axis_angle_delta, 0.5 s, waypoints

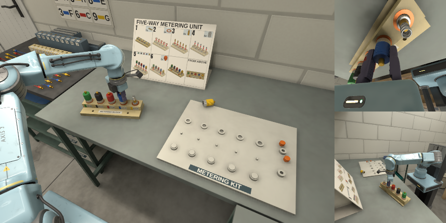R 592 144 77, 0 0 -100, -35 -94 0, 28. Base. Camera 118 -313 599, 63 33 -70, 42 -91 -5

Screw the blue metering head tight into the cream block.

position: 1.3 -0.4 0.0; rotation: 0.00 0.00 1.00 42.3; gripper: 4.3
base: 0.0 0.0 0.0
